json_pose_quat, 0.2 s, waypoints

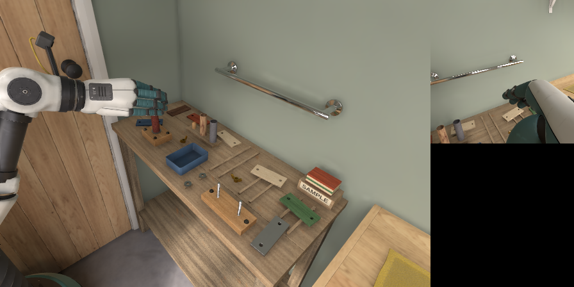R 512 -300 304, 73 19 -65, 48 -83 29, 96, tips 15 -12 123, 21 106 124, 4 106 125, -13 107 122, -28 104 102. Base. Camera 170 -734 572, 68 43 -59, 56 -83 4
{"arm": {"position": [0.512, -0.300, 0.304], "rotation": [0.028, 0.862, 0.291, 0.415], "gripper": 0.096, "thumb": [0.015, -0.012, 0.123], "index": [0.021, 0.106, 0.124], "middle": [0.004, 0.106, 0.125], "ring": [-0.013, 0.107, 0.122], "little": [-0.028, 0.104, 0.102]}, "base": [0.000, 0.000, 0.000]}

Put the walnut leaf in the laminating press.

{"arm": {"gripper": 0.084, "index": [0.017, 0.106, 0.124], "middle": [0.004, 0.062, 0.110], "ring": [-0.013, 0.065, 0.116], "little": [-0.026, 0.080, 0.109]}}
